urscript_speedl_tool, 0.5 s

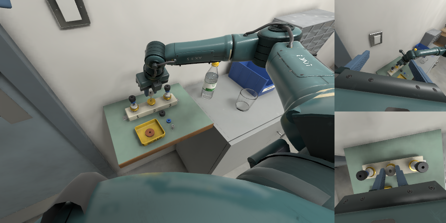R -70 405 464, -18 93 31, 87 1 49, 28. L -266 35 242, 29 33 90, 94 10 -34, 110. Base. Head -27 49. Camera 511, 0 75 66, 100 0 0

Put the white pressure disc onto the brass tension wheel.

speedl(in_tool([-0.009, 0.000, 0.023, 0.00, 0.00, 0.00]), a=5) # right
rq_move(206) # right
speedl(in_tool([0.000, 0.000, 0.000, 0.00, 0.00, 0.00]), a=5) # left
rq_move(0) # left
set_base([0.000, 0.000, 0.000])
set_head([0.00, 0.00])
